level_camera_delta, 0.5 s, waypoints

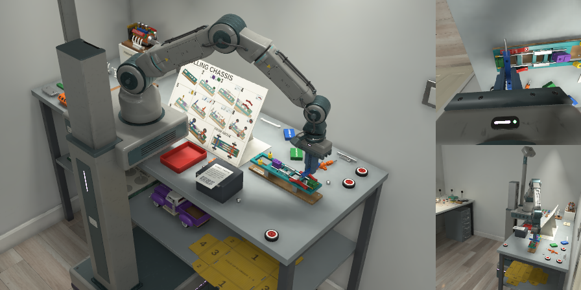R 303 1027 1352, 1 100 0, -70 1 71, 11. Base. Camera 1134, 0 57 82, 100 0 0

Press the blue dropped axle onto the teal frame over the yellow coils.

R400500590500501501490 B500500500
